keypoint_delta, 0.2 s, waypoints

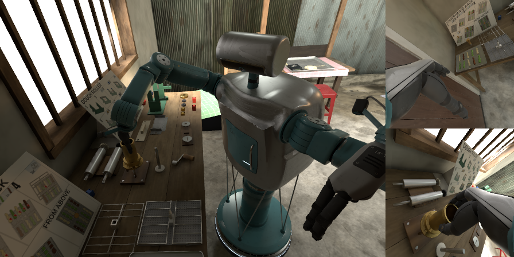R -282 491 623, 0 100 0, -46 0 89, 43, tips 14 17 124, 22 75 125, 3 75 125. L 229 336 216, 0 100 0, 88 0 47, 96, tips 15 12 123, 21 -106 124, 4 -106 125. Base. Camera 642, -3 56 83, 100 6 0

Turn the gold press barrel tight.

R500501500474500508526500492t504521496i499487497m501494498 L500500500499500500499501500 B500500500
